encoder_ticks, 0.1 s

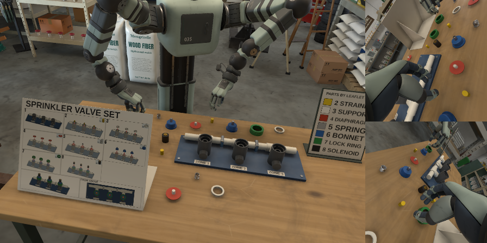R joints 125 25 -49 131 -62 -8 -109, 289 -311 111, -1 0 -100, 50 86 0, 26, tips 13 20 104, 20 59 105, 5 58 105, -8 34 55. L joints 115 24 40 136 13 30 -63, 339 26 117, 0 -1 -100, -51 86 -1, 26, tips 13 -20 104, 20 -59 105, 5 -59 105, -9 -34 56. Torso joints 800. Base. Camera 1171 -449 707, -76 30 -58, 33 94 4
3470,2327,1490,3544,1341,1955,811,26,13,20,104,20,59,105,5,58,105,-8,34,55,3353,2321,2504,3596,2195,2389,1336,26,13,-20,104,20,-59,105,5,-59,105,-9,-34,56,800,0,0,2048

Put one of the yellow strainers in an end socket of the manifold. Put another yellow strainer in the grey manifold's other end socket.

3397,2333,1563,3510,1356,1975,760,26,13,21,104,20,58,106,5,58,105,-8,34,55,3273,2354,2468,3598,2126,2396,1155,26,13,-21,104,20,-58,106,5,-58,105,-9,-34,56,801,0,0,2048
